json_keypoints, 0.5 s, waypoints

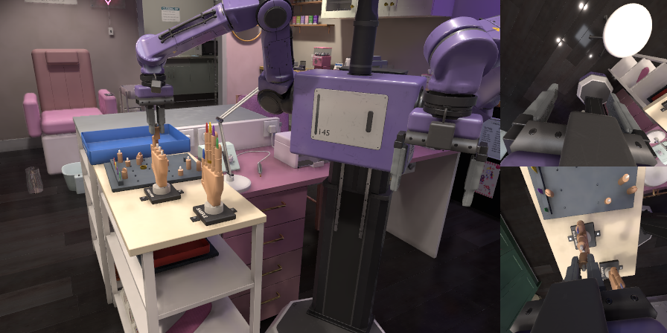R 371 -473 208, 0 0 -100, -86 51 0, 16. L 504 248 244, 0 0 -100, 0 -100 0, 94. Base. Camera 1115 268 475, -81 -47 -35, -51 86 2
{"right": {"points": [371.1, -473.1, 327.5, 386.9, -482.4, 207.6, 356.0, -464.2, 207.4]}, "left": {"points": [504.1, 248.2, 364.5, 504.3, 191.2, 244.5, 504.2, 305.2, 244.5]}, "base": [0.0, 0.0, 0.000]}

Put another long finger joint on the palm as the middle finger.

{"right": {"points": [370.2, -474.6, 309.3, 379.2, -479.9, 189.3, 362.0, -469.7, 189.2]}, "left": {"points": [504.3, 248.0, 364.4, 504.4, 191.0, 244.4, 504.4, 305.0, 244.4]}}
